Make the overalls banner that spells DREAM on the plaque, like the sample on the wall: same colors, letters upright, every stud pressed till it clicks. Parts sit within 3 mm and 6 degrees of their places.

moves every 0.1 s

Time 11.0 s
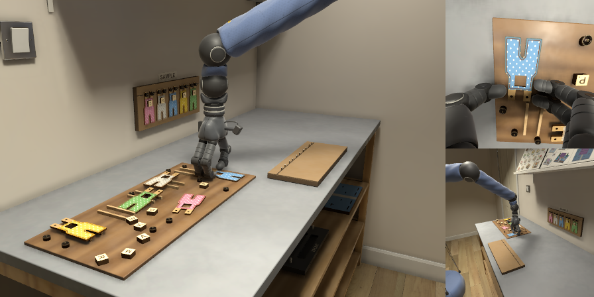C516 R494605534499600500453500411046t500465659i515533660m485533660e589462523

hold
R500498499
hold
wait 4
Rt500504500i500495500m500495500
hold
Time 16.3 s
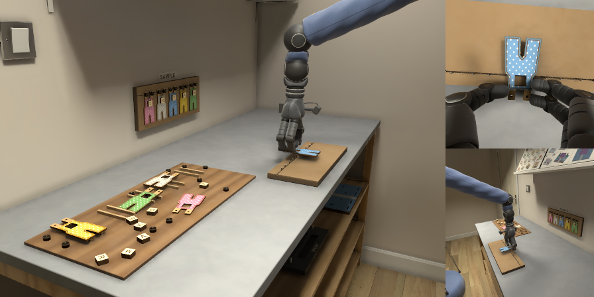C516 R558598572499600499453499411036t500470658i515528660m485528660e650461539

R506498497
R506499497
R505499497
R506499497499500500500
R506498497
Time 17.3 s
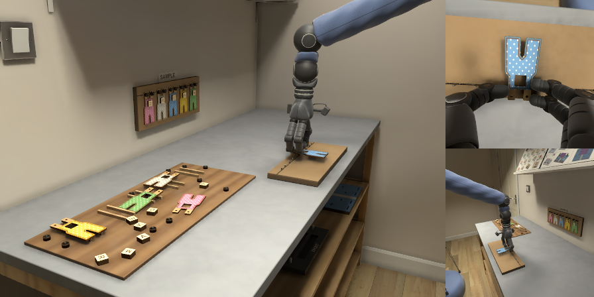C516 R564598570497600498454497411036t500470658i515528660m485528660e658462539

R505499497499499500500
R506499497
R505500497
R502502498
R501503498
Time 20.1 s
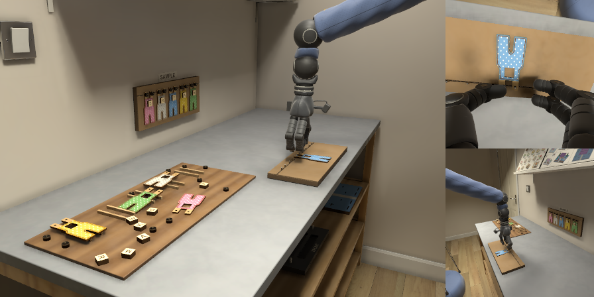C516 R561594563497600497460496408045t500465658i515533660m485533660e658460539

R459495452501480499500e459493499
R456498449500476499500e454496498
R456498449500473500500e455498497
R457498450500472500500e453496495
R458499450500472500500e449496492
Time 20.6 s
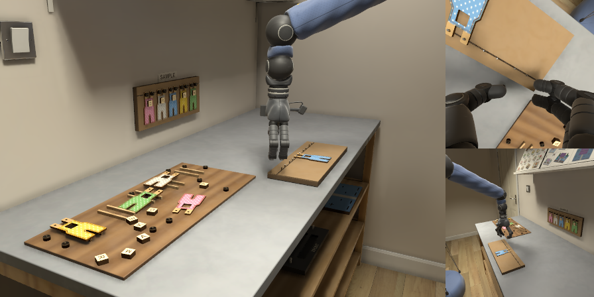C516 R538593537499600498504498400046t500465658i515533660m485533660e634456537

R457498450500472500500e449497490
R456497450500472500500e449497488
R457498450500472500500e447496485
R458498450500473501500e448498483
R457498449500472501500e449498481
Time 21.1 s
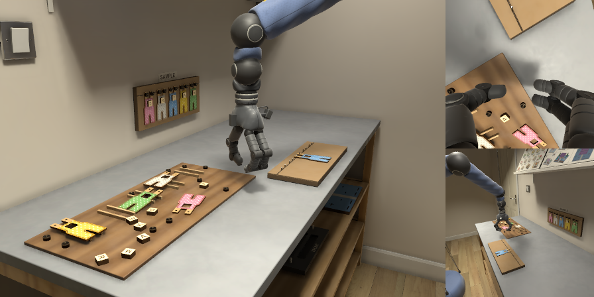C516 R514593511501600499554499416046t500465658i515533660m485533660e606452530

R457498449500472501500e445498476
R457498449501472501500
R457498449501472501500
R458498451500473501500
R460500454500475500500e451499468
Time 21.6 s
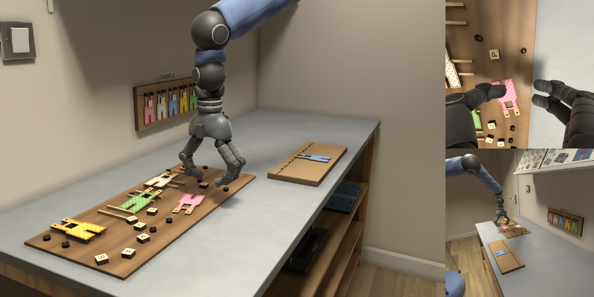C516 R490593484500600500589500454046t500465658i515533660m485533660e578450516

R466504461500479500500e457502470
R474508469500485501500e469505477
R486512482500492501500e482511487
R495512493500496501500
R499507498
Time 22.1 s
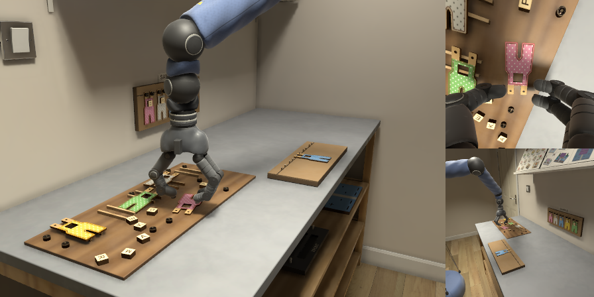C516 R479598471501600500597499477046t500465658i515533660m485533660e563452506

hold
hold
hold
R499504498
R497509498
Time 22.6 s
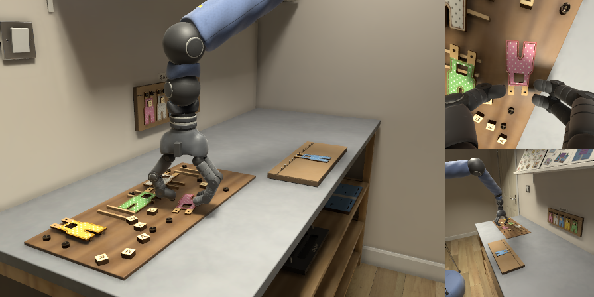C516 R478599471500600500597500478046t500465658i515533660m485533660e563454506

R498510499
R499508499
R500504499
R501502499t500503500i500496500m500496500
Rt500504500i500495500m500495500
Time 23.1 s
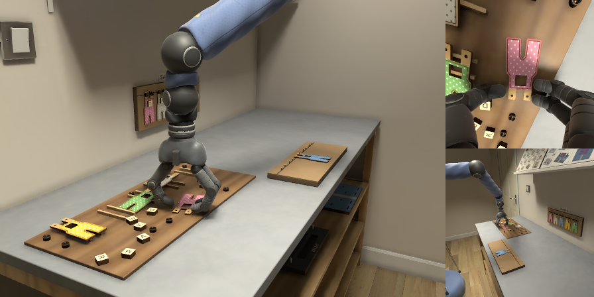C516 R477604471500600500597500478045t500465658i515532660m485533660e562457505

R501500499i500495500m500495500
Rt500505500i500495500m500495500
hold
Rt500499500i500499500m500499500
Rt500501499i500498499m500498499
Rt500503498i500497498m500497498
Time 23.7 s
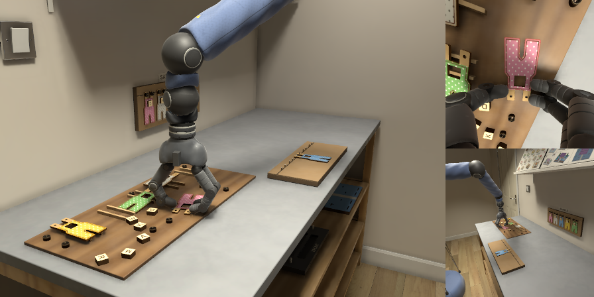C516 R478605471500600500597500478036t500469658i515527660m485527660e562457505

R500495499m500498499
R500490499t500505499i500496499m500497499
R500485499
R502482500500501500500
R511476507500505500500
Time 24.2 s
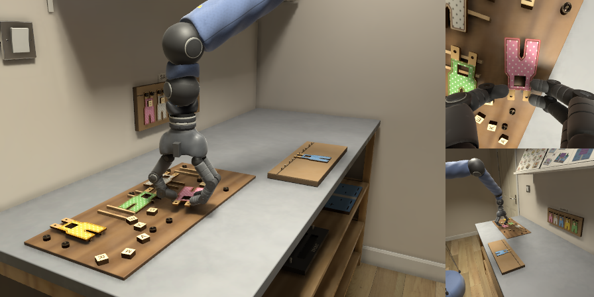C516 R478598471500600500597500476036t500469659i515527660m485527660e563454506

R522474516500510500500e525485518
R537481528500519500500e538490527
R547491537500527500500e547500532
R551497541500532499500
R551499540500534499500
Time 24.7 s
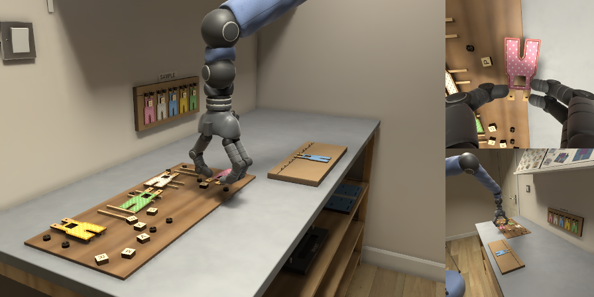C516 R500592489499600500577500436036t500469659i515527660m485527660e586450521

R551499540500536499500
R551499539500535500500e557507525
R551498539500535500500
R551498540500535499500
R550499540500535499500e555509515
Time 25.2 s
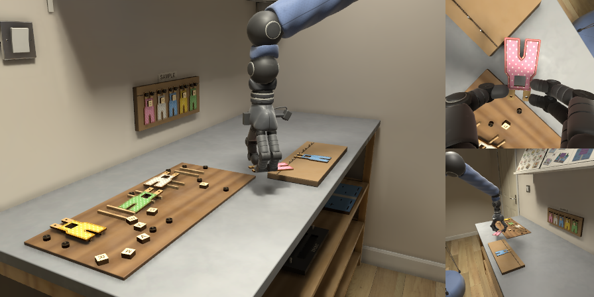C516 R528592511499600500521500402036t500469659i515527660m485527660e618454534

R550500540500535499500e554507512
R549499539500535499500e553508509
R547499536501534499500e552509507
R540503530501529499500e541510504
R531506524500523500500e531509502
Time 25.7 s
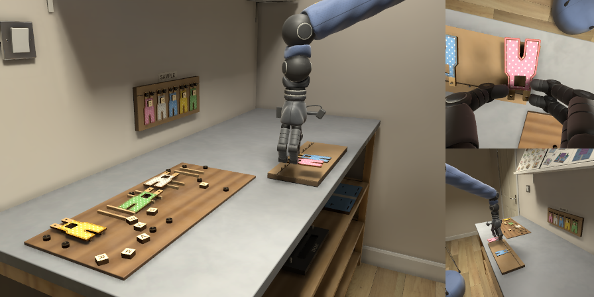C516 R552593531499600500462500408036t500469659i515527660m485527660e647457538

R518511514500514500500e516509501
R507511505501506500500
R502507500
hold
hold
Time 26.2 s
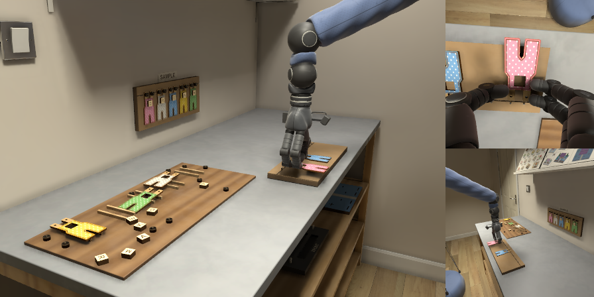C516 R555598534499600500453500412036t500469659i515527660m485527660e651460539

hold
hold
R499498500
R497499501
R495499501
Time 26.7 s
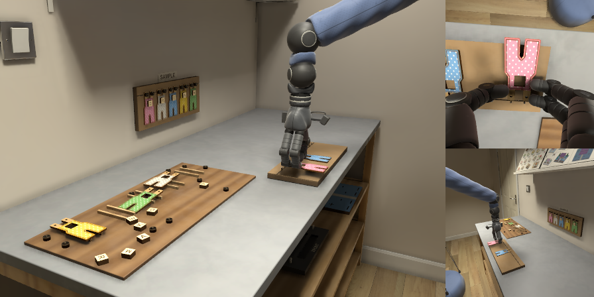C516 R555598534499600500454500411036t500469659i515527660m485527660e651460539

R495499501
R496498502
R496499502500499500500
R495499502
R495499502
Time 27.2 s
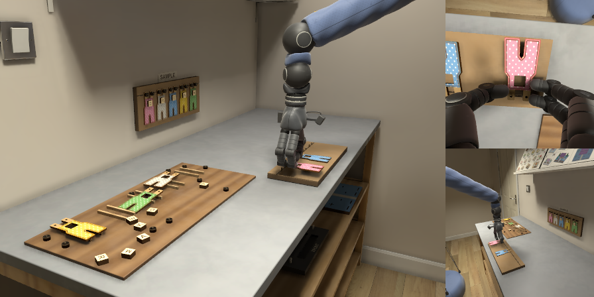C516 R552598536500600500454500411036t500469659i515527660m485527660e648460539

R495498502501500500500
R496499501
R496499501
R497500501
R499501500
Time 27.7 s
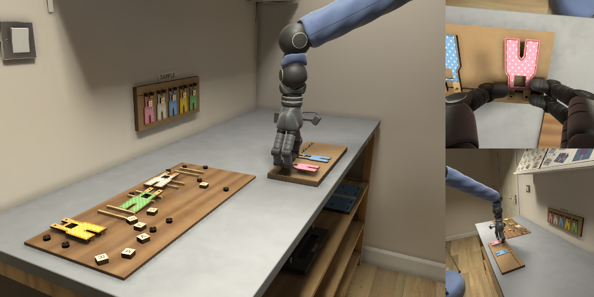C516 R550599537500600501454500411036t500469659i515527660m485527660e646460539

R500503499
R500504499
R500504499
R500503499
R500502498
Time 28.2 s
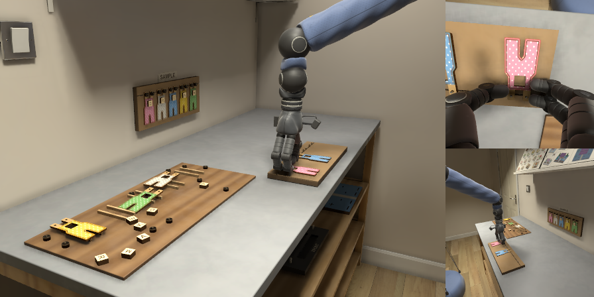C516 R550601537500600501454500411036t500469659i515527660m485527660e645462539

hold
Rt500505497m500497500
R501498499
hold
hold
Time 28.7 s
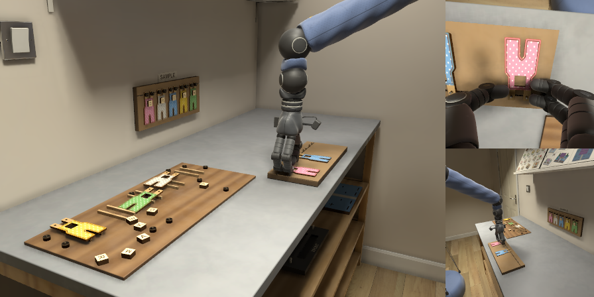C516 R550602537500600501454500411036t500470658i515528661m485528661e645462539

Rt500503499i500497499m500498500
R500497499t500501500i500499500m500499500
Rt500499500i500501500m500501500
R500496498
R500489498t500498500i500502500m500502500
R497482496t500496500i500506500m500506500e496491499
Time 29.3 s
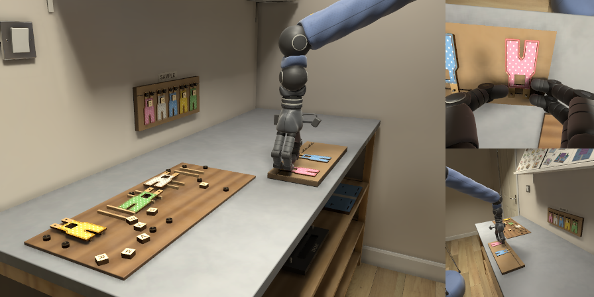C516 R550600537500600501454500411038t500469659i515529661m485529661e646461539

R483480487m500505499
R468482477i500503499
R455488468
R449495463e446501492
R446498461e442501489
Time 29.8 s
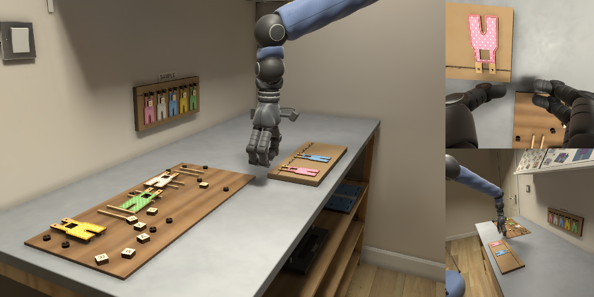C516 R528593523500600501454500411046t500465658i515533660m485534660e628458536

R447498462e442502486
R448498461
R448498462
R449499462
R447498461e446505476
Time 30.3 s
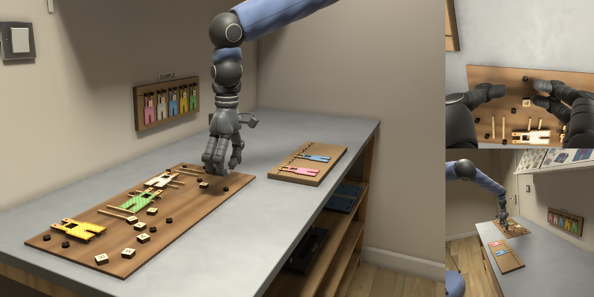C516 R500593503500600500454500411046t500465658i515533660m485534660e598460527

R446498461e446504473
R446498461e447507471
R447497462e449508468
R447498462e449507465
R449500462500500500500e450511463
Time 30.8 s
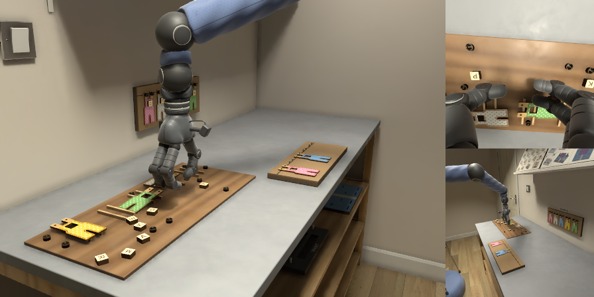C516 R471593483500600500454500411046t500465658i515533660m485534660e569463511

R446496462e450508458
R447499460e451511454
R447499461e452510451
R447498461
R448498462
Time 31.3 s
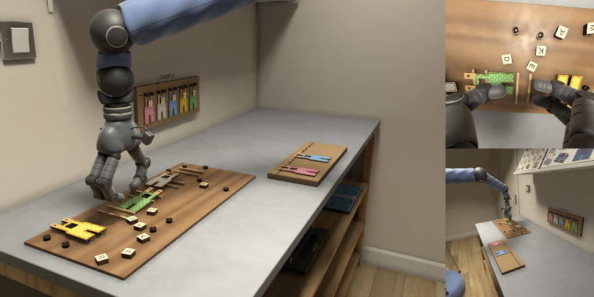C516 R441593462501600499454500411046t500465658i515533660m485534660e543466486

R450498464
R453499466
R460501470
R467503476
R479507485
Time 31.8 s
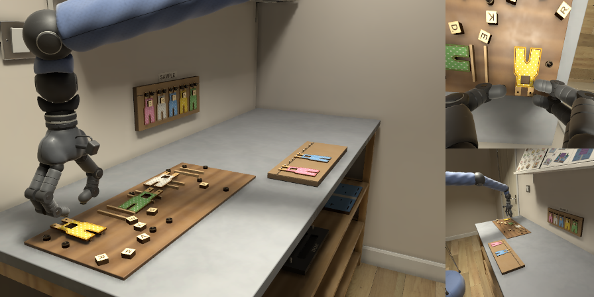C516 R419594447501600499454500411046t500465658i515533660m485534660e524474454

R491510492
R498507498
hold
hold
hold
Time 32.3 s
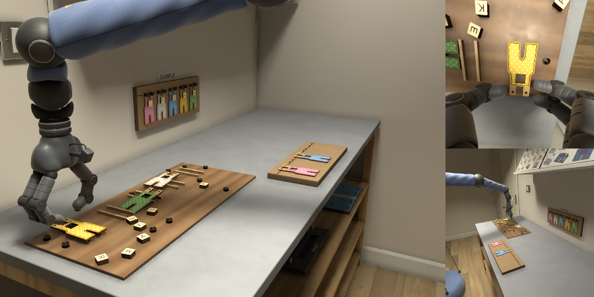C516 R417597446500600500454500411046t500465658i515533660m485534660e522477448

hold
hold
R502499499
R503499499
hold
hold
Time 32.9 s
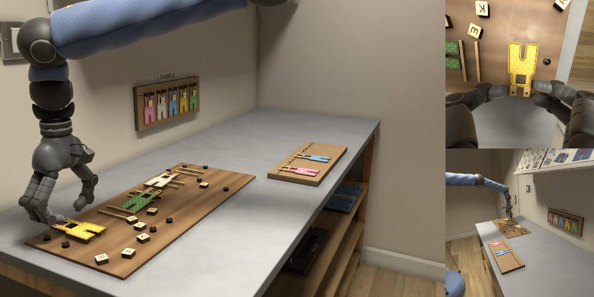C516 R418597446500600500454500411046t500465658i515533660m485534660e523477449

hold
R500505499
R499510499
R499511498
R500508499
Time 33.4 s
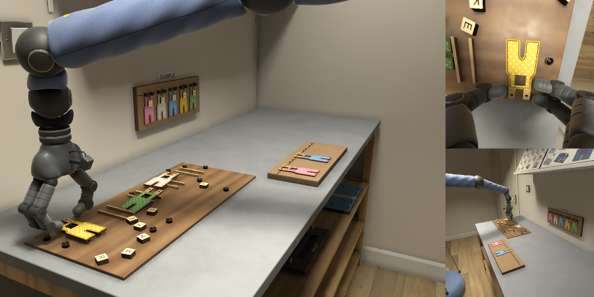C516 R417601446500600500454500411046t500465658i515533660m485534660e522480446

R501505499
R502502499t500502500i500496500m500496500
R502501498t500503500i500495500m500495500
Ri500495500m500495500
Rt500506500i500495500m500495500
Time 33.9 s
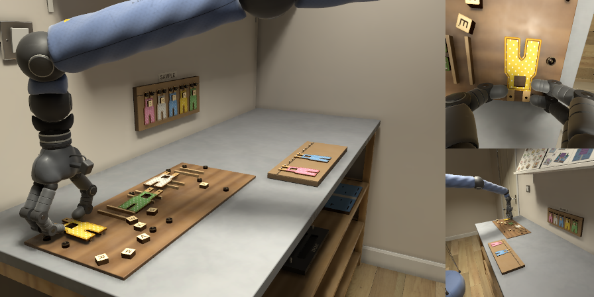C516 R417603446500600500454500411038t500468658i515529660m485529660e522482445

R502499499
Rt500501500i500499500m500499500
Rt500502499i500498499m500498499
R502499499t500502498
R502493499t500504498i500497499m500497499
R504486500500501500500
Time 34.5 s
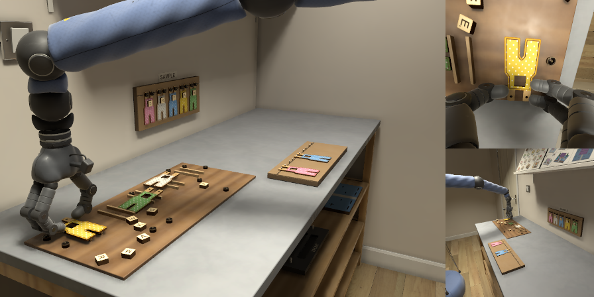C516 R417602446500600500454500411036t500469658i515528660m485528660e522481445

R511477508i500497499e507482520
R520471519t500504499i500496499m500496499e514473537
R532478530e522474549
R543490539
R548497545
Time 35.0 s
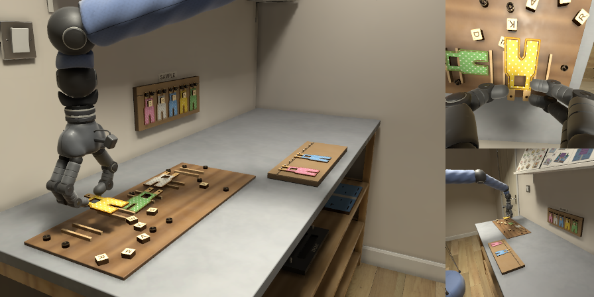C516 R429592458499600501454500411036t500469659i515527660m485527660e532467470

R549500546
R549499547e537492551
R549498546
R549498546
R549498547
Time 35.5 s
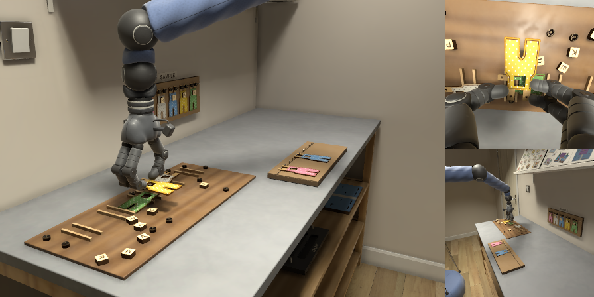C516 R456592484499600501454500411036t500469659i515527660m485527660e556463499

R549499546e542496538
R548499546e541495533
R549499547e543495532
R549499546e543497529
R548497545e543498526
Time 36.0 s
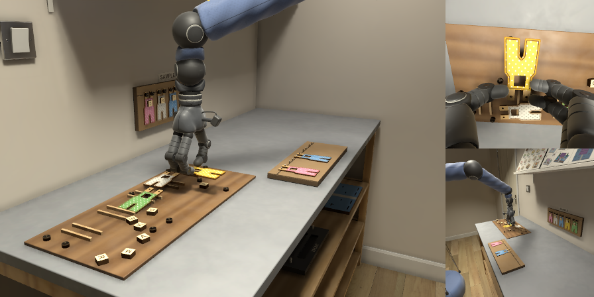C516 R482593509499600500454500411036t500469659i515527660m485527660e581459519

R549498546e544498524
R549499546e544499522
R548498545e542500519
R548498546e540499516
R549499546e542500515
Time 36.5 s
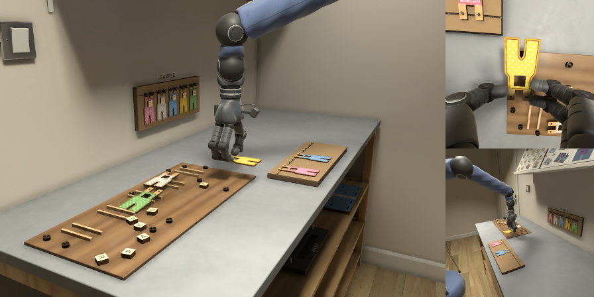C516 R508593535500600500454500411036t500469659i515527660m485527660e606457531

R548498545e541499513
R549498546e539501511
R548498546e536503509
R548498545e534501507
R548499545e536506507
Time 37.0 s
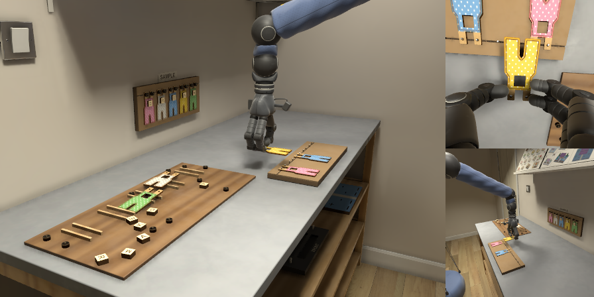C516 R532592558500600500454500411036t500469659i515527660m485527660e629455536

R549498547
R548498546
R546500543e528513503
R540501538e522514502
R533505530
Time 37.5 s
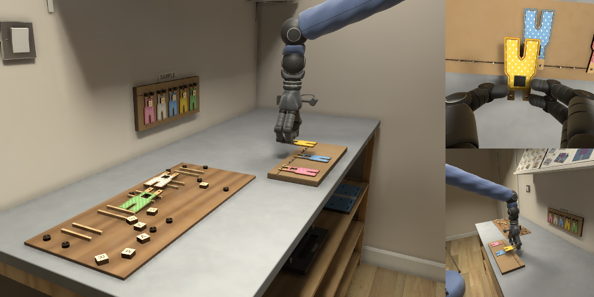C516 R557593583500600500454500411036t500469659i515527660m485527660e648460539

R520508519
R509511508
R502508500
hold
hold
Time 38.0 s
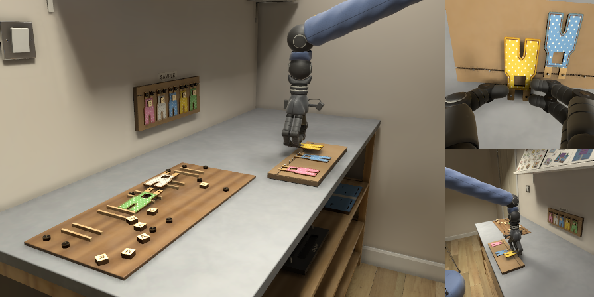C516 R565598590500600500454500411036t500469659i515527660m485527660e650463539

R501498499
hold
hold
R499498498
hold
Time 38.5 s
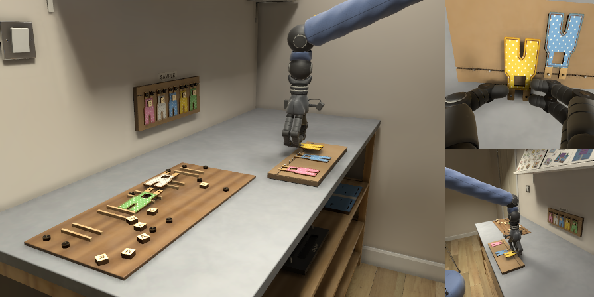C516 R565598590500600500454500411036t500469659i515527660m485527660e650463539

hold
hold
hold
R503498498
R505498497
R506498496499500501500t500505498m500497500
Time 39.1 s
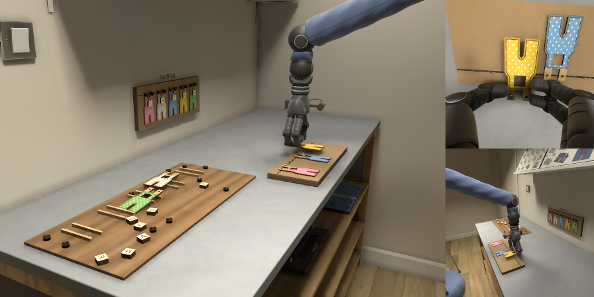C516 R566598589500600500454500411036t500469659i515527660m485527660e651463539

R506498496
R506498496
R505498496
R505498496
R506498496
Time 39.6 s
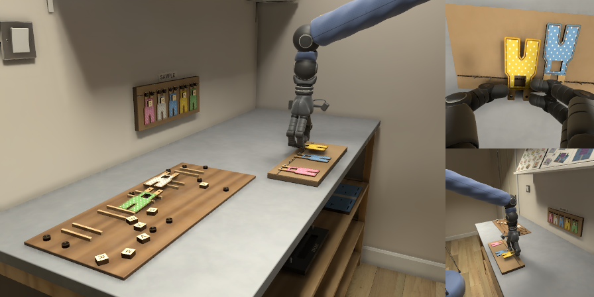C516 R569598588499600499454499411036t500469659i515528660m485527661e654463539

R506498496
R506498496
R506498496
R506498497
R505498497
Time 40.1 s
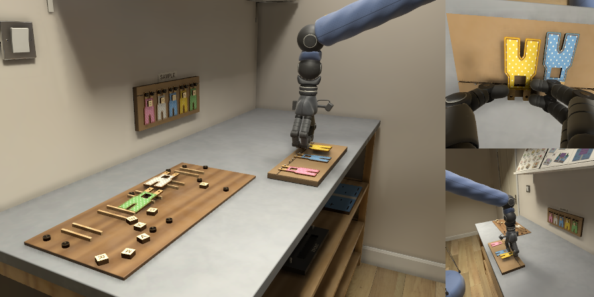C516 R572598587499600500454499411036t500469659i515528660m485527661e658463539

R505498496
R506498496
R506499496499500501500
R506499496
R505499496
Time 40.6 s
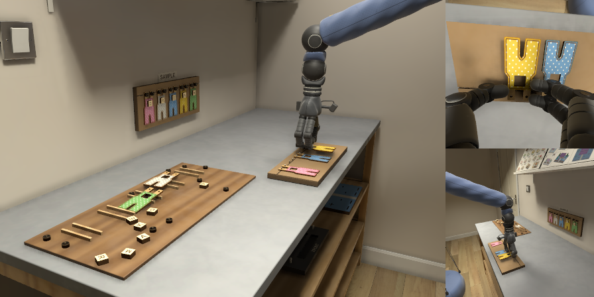C516 R575599585498600499454498411036t500469659i515528660m485527661e662463539

R503500497
R501502498
R501503499
R500503499
R500504499
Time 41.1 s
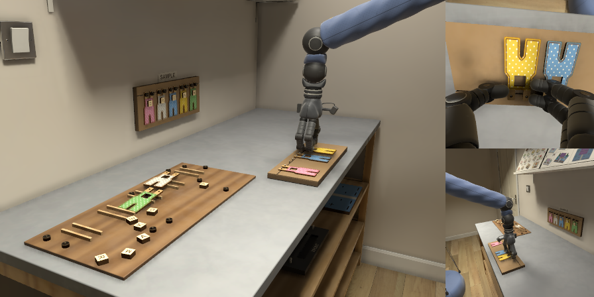C516 R575601585498600498454498411036t500469659i515528660m485527661e662464539

hold
hold
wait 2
R501499498t500504498i500497499
Rt500501499i500499499m500499499
Rt500499500i500501500m500501500
